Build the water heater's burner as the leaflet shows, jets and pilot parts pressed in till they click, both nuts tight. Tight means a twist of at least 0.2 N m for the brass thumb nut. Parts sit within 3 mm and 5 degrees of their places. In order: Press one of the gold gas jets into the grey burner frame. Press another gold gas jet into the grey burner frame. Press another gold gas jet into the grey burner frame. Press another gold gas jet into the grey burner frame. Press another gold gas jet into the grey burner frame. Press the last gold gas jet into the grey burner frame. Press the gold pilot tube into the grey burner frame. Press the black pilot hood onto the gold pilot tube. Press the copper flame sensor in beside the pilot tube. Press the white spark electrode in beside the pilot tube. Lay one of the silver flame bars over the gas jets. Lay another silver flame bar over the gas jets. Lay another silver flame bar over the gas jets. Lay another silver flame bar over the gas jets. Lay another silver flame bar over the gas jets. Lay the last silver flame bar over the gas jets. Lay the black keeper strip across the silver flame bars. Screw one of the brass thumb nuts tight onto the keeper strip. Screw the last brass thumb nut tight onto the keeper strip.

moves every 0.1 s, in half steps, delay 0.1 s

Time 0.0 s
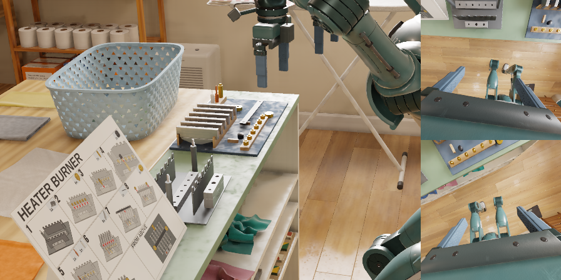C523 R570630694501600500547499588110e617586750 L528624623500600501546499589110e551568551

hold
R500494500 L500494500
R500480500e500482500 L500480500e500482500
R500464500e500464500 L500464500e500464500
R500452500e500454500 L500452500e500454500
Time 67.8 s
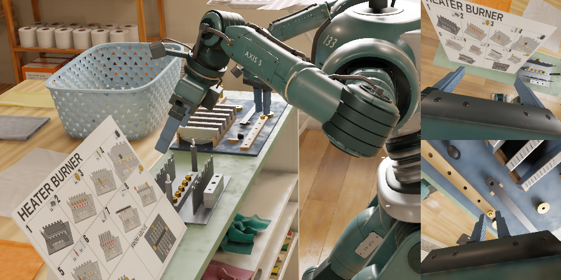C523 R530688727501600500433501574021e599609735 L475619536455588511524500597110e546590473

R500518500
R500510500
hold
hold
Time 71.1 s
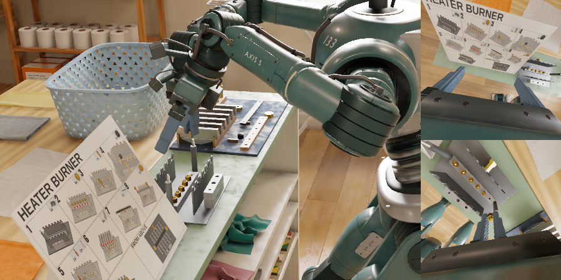C523 R481666639501600501429501571012e521601702 L475619535454588511524500597110e546590473

R496596495
R499574498
R500546500501500502500
R501520502
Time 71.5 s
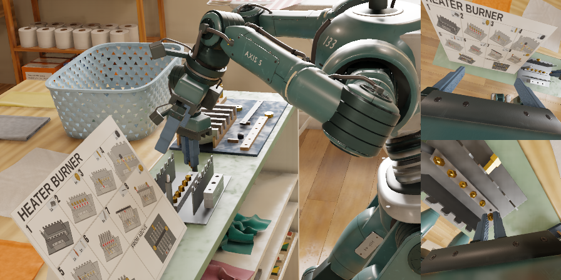C523 R480684638501600500429501571012e519611699 L475619536454588511524500597110e546590473

hold
hold
R500500500
R500502500
R500506500
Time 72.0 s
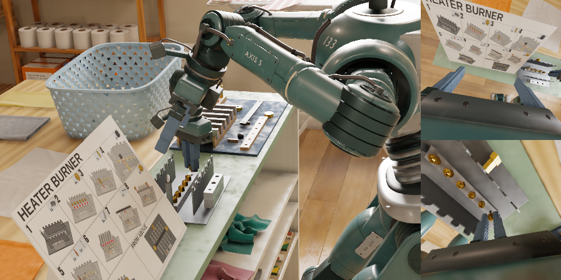C523 R480685638500600501429500571012e519612699 L475619536454588511524500597110e546590473

R500508500
R500510500
R500510500
R500510500
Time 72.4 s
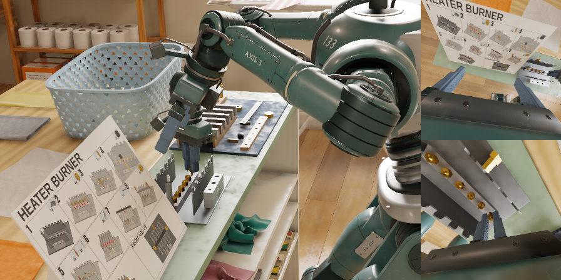C523 R480687638501600501429500571012e519613699 L475619536455588511524500597110e546590473

R500510500
R500514500
R500516500
R500518500
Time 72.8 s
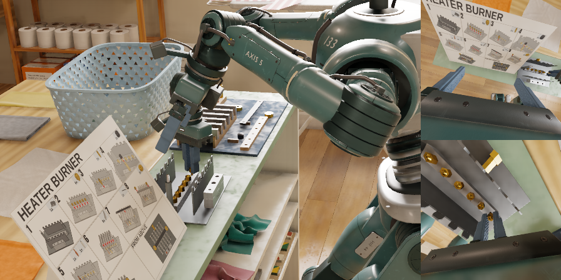C523 R480687638500600501429500571012e519614698 L475619536454588511524500597110e546590473

R500520500499500498500
R502522499
R503524501
R500500500
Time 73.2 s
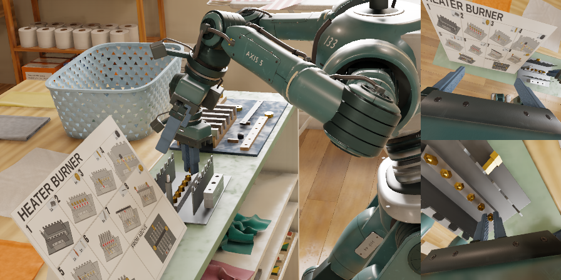C523 R479688638500600500429500571012e519614698 L475619536454588511524500597110e546590473

R501500502
hold
hold
L500500500
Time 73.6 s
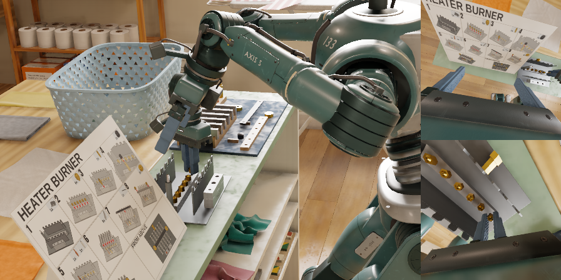C523 R480688638501600500429500571012e519614698 L475619536455588511524500597110e546590473

hold
R503500501
hold
R502498499
R500498500
hold
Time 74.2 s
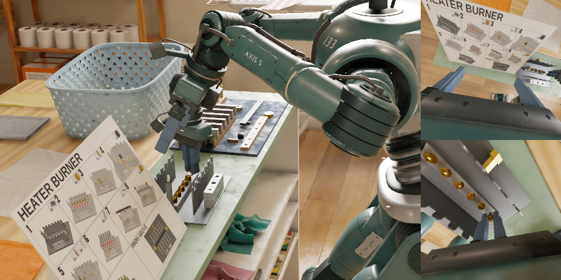C523 R480687638501600500429500571012e519614698 L475619536454588511524500597110e546590473

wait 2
R499498498
hold
R497498497
R497498497
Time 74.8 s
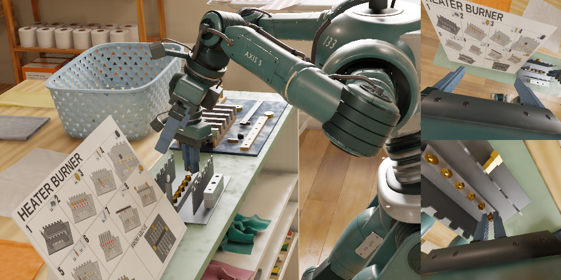C523 R480687638501600500429500571012e519614698 L475619536455588511524500597110e546590473

R497500497
R499504498
R500506500
hold
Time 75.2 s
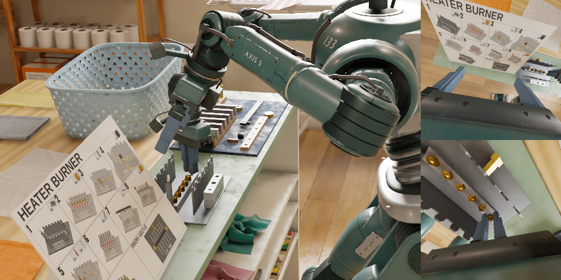C523 R479687637501600500429500571012e518614698 L475619536455588511524500597110e546590473

R501502502
R501504502
hold
hold
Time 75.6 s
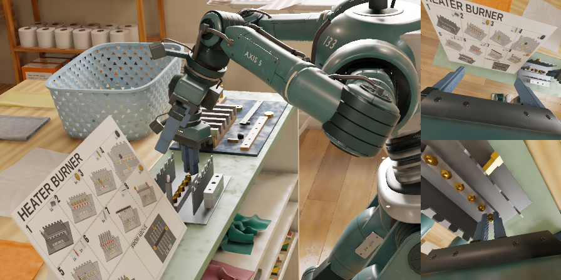C523 R479688637501600500429500571012e518614698 L475619536454588511524500597110e546590473

R501504502
hold
R503504503
hold
hold
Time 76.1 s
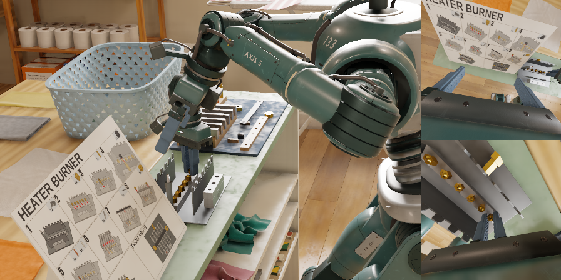C523 R479688637501600500429500571012e519615698 L475620536455588511524500597110e546590473

R503502503502500499508
hold
R503504503
R503504503499500498508
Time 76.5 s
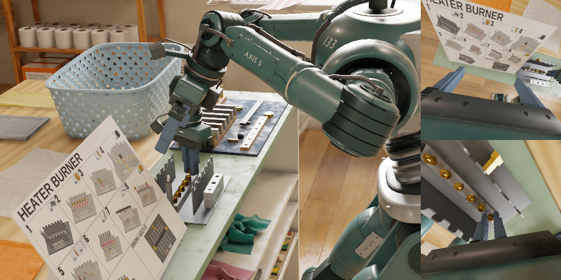C523 R479688637500600500429500571012e519615698 L475620536455588511524500597110e546590473

hold
hold
hold
R501502502502500499490
hold
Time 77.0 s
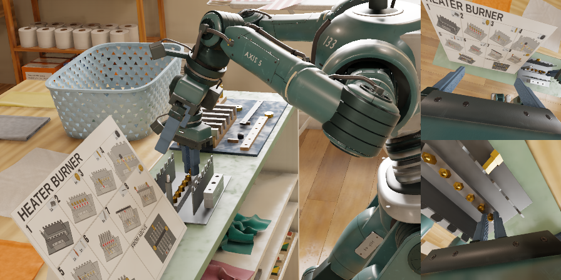C523 R480689638501600500429501571012e519615698 L475620536455588511524500597110e546590473

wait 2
R501502502
R501504502
R501508502
R501508502
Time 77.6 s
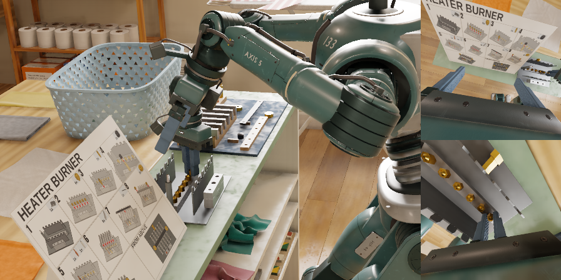C523 R480689638501600500429500571012e519615698 L475620536454588511524500597110e546590473

R501508502
R501510502
R501514502
R501516502
R501518502
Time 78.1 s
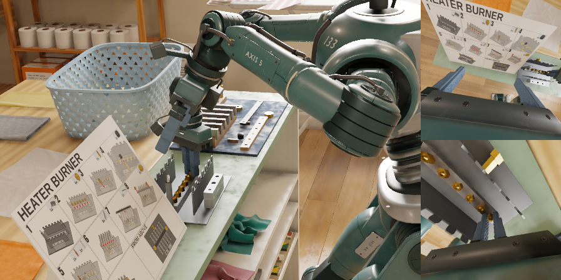C523 R480690638501600500429500571012e519615698 L475619536454588511524500597110e546590473

R503520501
R503522501
R498502501500500500500
R501502502
hold
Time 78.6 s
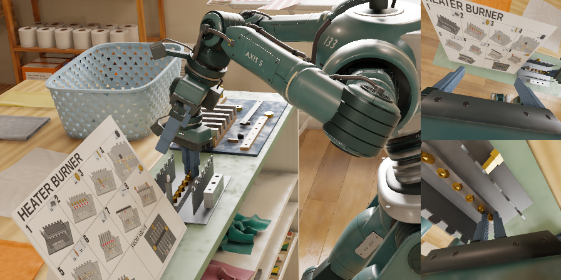C523 R480690638500600500429500571012e519616698 L475620536454588511524500597110e546590473

hold
hold
hold
R503500501
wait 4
R501500502501500497510
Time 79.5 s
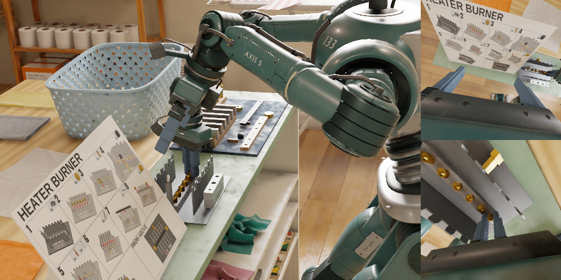C523 R480690638500600500429500571012e519616698 L475619536455588511524500597110e546590473

R501500502501500497509
hold
hold
R500492500
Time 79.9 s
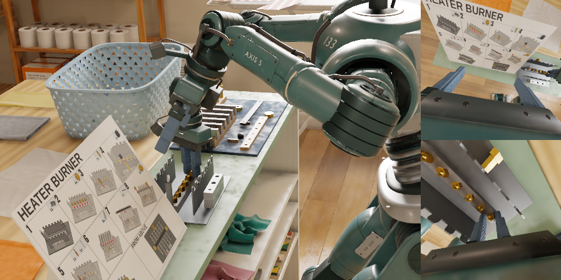C523 R480690638501600500429501571020e519616698 L475619536454588511524500597110e546590473

R499482498
R499476498
R500476500
R500482500
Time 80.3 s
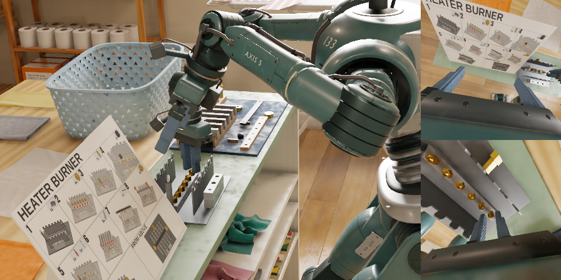C523 R480686638501600501429501571021e519614698 L475619536455588511524500597110e546590473

hold
R500498500
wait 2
R500500500500500500479
hold
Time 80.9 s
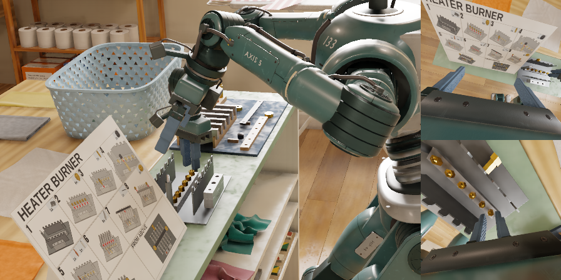C523 R480684638501600501429501571021e519613699 L475619536455588511524500597110e546590473

hold
hold
hold
hold
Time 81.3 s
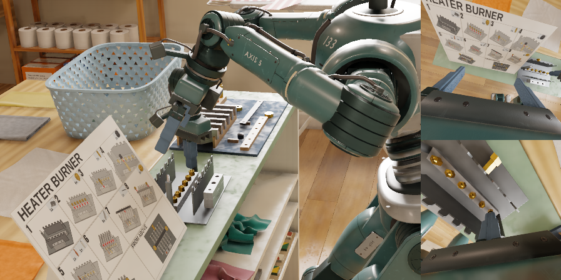C523 R480684638501600501429500571000e519613699 L475619536455588511524500597110e546590473

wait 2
R500502500
R500506500
R500512500
R500514500
R500512500
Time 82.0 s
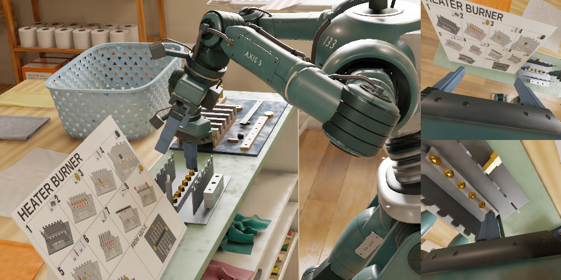C523 R480685638501600501429501571000e519614699 L475619536454588511524500597110e546590473

R500508500
R500512500
R500514500
R500518500
R500520500
R500524500
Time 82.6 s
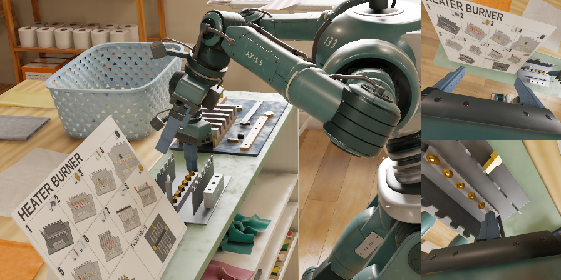C523 R480686638501600501429500571000e519614698 L475619536454588511524500597110e546590473

R500526500
R498502501
hold
hold
hold
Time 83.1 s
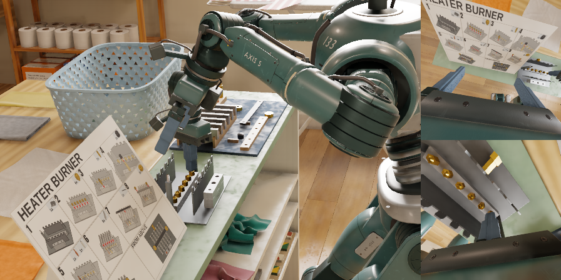C523 R480686638502600501429501571000e519615698 L475620536455588511524500597110e546590473

R500502500
hold
R502500499
R502490499
R500482500
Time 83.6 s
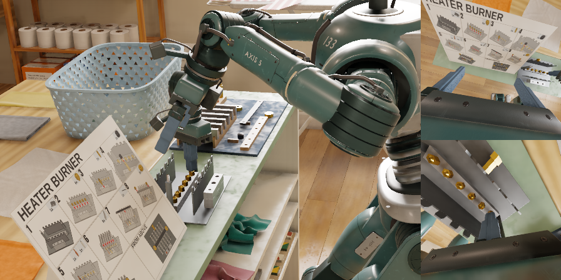C523 R480686638501600501429501571000e519615698 L475619536454588511524500597110e546590473

R498482501
R500492500
hold
hold
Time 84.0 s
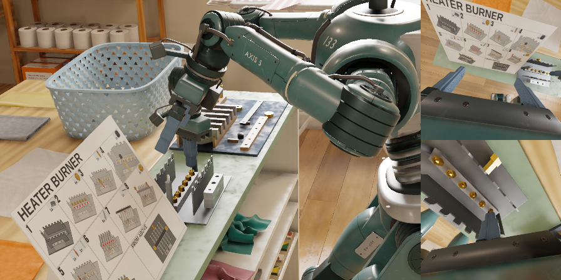C523 R480683638501600501429500571000e519613699 L475619536454588511524500597110e546590473

R500500500500500500521
hold
hold
hold
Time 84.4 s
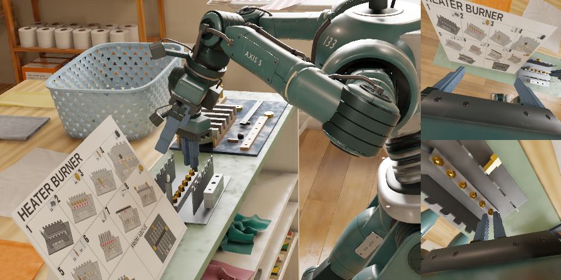C523 R480683638501600501429500571015e519613699 L475619536454588511524500597110e546590473

hold
hold
R500508500
R499520498
R499526498
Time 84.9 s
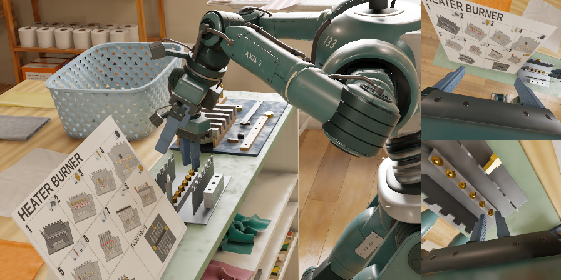C523 R480684638501600501429500571021e519613699 L475619536454588511524500597110e546590473

R499524498
R499516498
R499508498
hold
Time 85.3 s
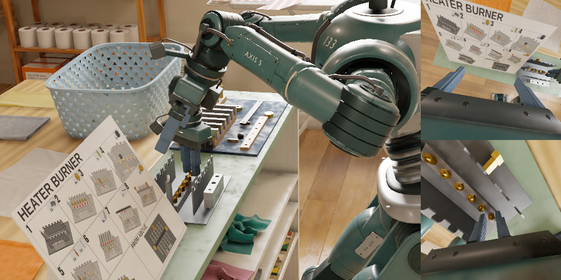C523 R480689637501600501429500571021e519616698 L475619536455588511524500597110e546590473

hold
R500500500498500501479
hold
R501500502500500500500
hold
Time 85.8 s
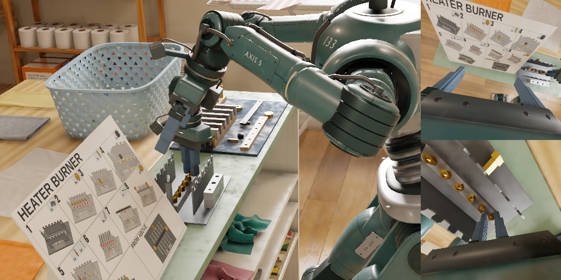C523 R479689637501600500429501571013e519616698 L475619536455588511524500597110e546590473

hold
hold
R500498500
R500496500
hold
R500492500
R500500500
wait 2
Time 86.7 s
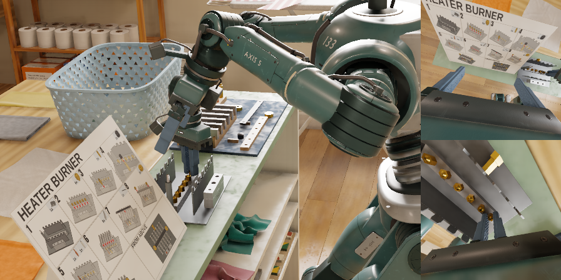C523 R479689637501600500429501571012e519616698 L475620536455588511524500597110e546590473

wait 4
R500504500
R500506500
R500508500
R502510499
R502514499
R502516499
R500518500
R500522500
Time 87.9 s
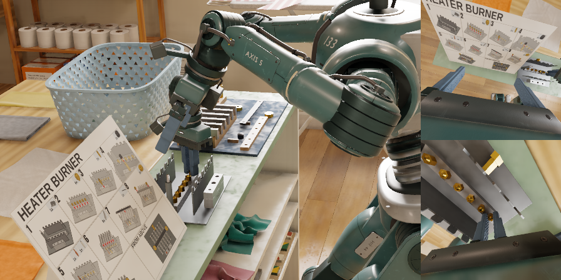C523 R479689637501600500429500571012e519617698 L475619536454588511524500597110e546590473

R502524499
R503524501
R503524501
R500500500
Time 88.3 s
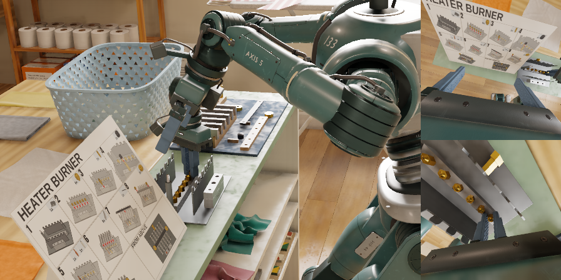C523 R479689637500600500429500571012e519617698 L475619536454588511524500597110e546590473

hold
R500500500
hold
hold
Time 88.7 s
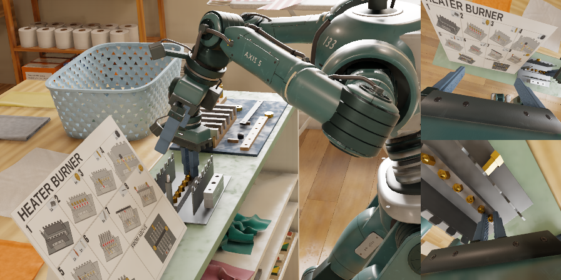C523 R479690637501600500429501571012e519617698 L475620536455588511524500597110e546590473

hold
R503498501
R503496501
hold
hold
hold
R503494501
R503492501
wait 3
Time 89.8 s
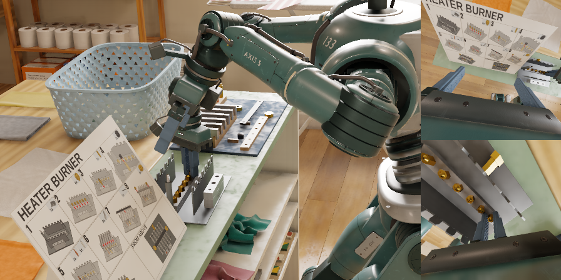C523 R479690637501600500429501570012e519617698 L475620536455588511524500597110e546590473

hold
hold
R500490500
R499490498
R499488496
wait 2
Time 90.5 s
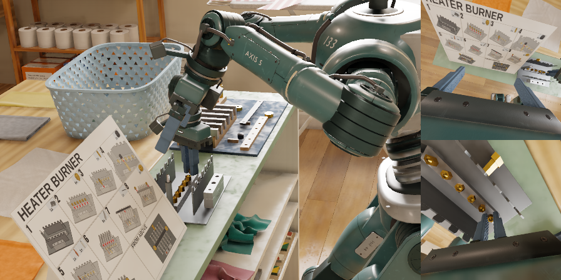C523 R479688637501600500429501571012e519617698 L475619536454588511524500597110e546590473

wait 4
R500498500
R500496500
R500492500
R500492500
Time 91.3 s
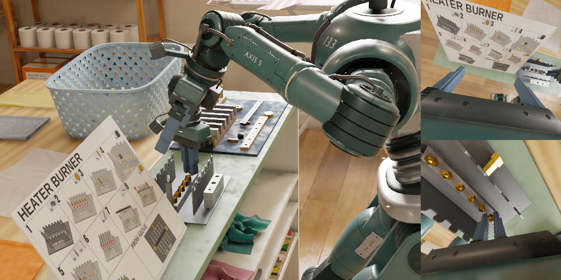C523 R479688637501600500429501570012e519616698 L475620536455588511524500597110e546590473

R501494502
hold
hold
hold
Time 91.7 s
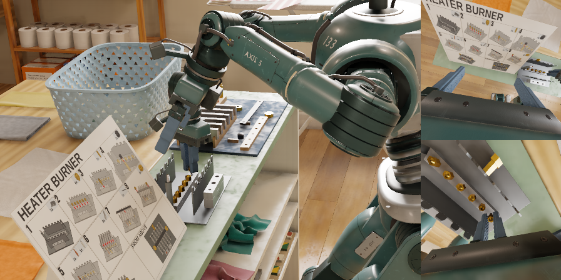C523 R479686637501600500429501571012e519616698 L475620536455588511524500597110e546590473

R500502500
R500504500
R502508499
R502508499
R500508500
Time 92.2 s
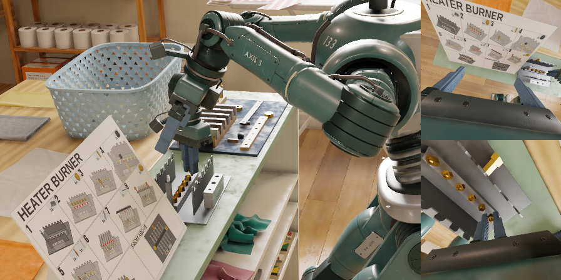C523 R479688637501600500429501571012e519616698 L475620536455588511524500597110e546590473

R500508500
hold
hold
R500500500
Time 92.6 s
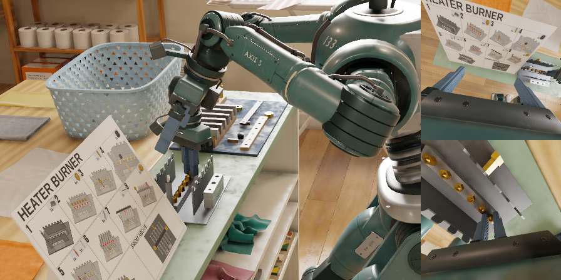C523 R479689637501600500429501571012e519617698 L475620536455588511524500597110e546590473

hold
hold
R500500500500500500510
R500500500500500500507
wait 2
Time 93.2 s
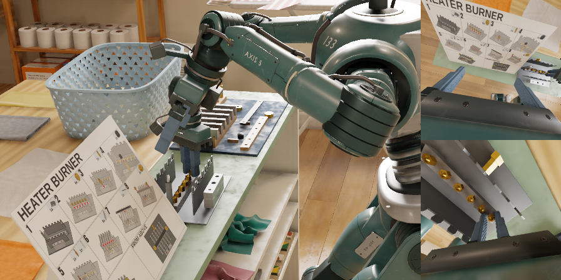C523 R479689637501600500429501571019e519617698 L475620536455588511524500597110e546590473

R500498500
R501494502
R501494502
R501496502
hold
